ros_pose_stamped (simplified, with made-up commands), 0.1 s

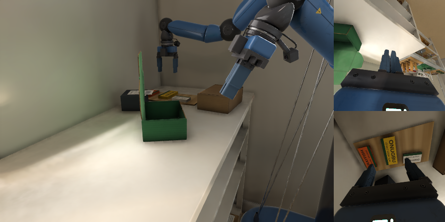R 588 -451 152, 1 1 -100, -89 46 -1, 82. L 438 281 212, 48 4 -88, 0 100 4, 6. Base. Camera 563 788 342, 3 -95 -32, -100 -2 -3
right_pose: {position: {x: 0.5875, y: -0.4515, z: 0.1525}, orientation: {x: -0.518, y: 0.856, z: 0.000, w: 0.005}}
right_gripper: {position: 0.0821}
left_pose: {position: {x: 0.4377, y: 0.2815, z: 0.2123}, orientation: {x: 0.003, y: 0.969, z: 0.021, w: 0.246}}
left_gripper: {position: 0.0064}
base: {forward: 0.0000, left: 0.0000, turn_left: 0.000}

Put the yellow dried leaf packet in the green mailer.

right_pose: {position: {x: 0.5877, y: -0.4516, z: 0.1374}, orientation: {x: -0.518, y: 0.856, z: 0.000, w: 0.005}}
left_pose: {position: {x: 0.4378, y: 0.2815, z: 0.1974}, orientation: {x: 0.003, y: 0.969, z: 0.021, w: 0.246}}
left_gripper: {position: 0.0082}
base: {forward: -0.0001, left: 0.0001, turn_left: 0.000}
